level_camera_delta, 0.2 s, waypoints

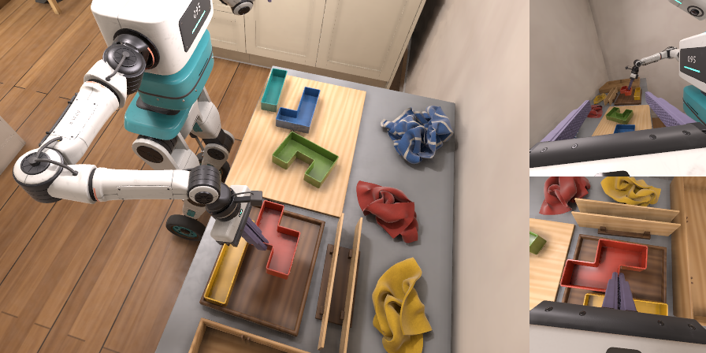R -5 828 311, 43 89 -13, -30 0 -95, 3. L 86 601 988, -1 10 -99, -100 7 1, 128. Base. Camera 935, 0 85 52, 100 0 0

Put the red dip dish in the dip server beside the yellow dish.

R483512477500500500497 L500500500 B500500500
